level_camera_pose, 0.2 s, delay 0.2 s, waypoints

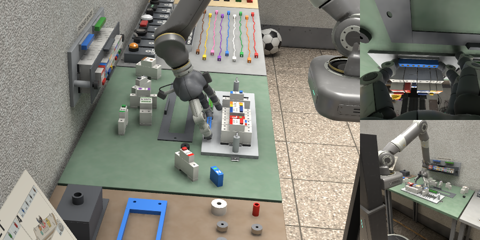R 113 799 1555, 44 90 -3, 9 -1 100, 94, tips 0 -63 176, 30 94 176, 0 54 178, -30 95 176. Camera 837, 2 45 89, 100 -4 0
R528700639544590497509499600094t500500500i500500500m500500500r500500500

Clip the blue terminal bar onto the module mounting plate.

R528699639544590497509499600103t500495500i500501499m500505500r500501500
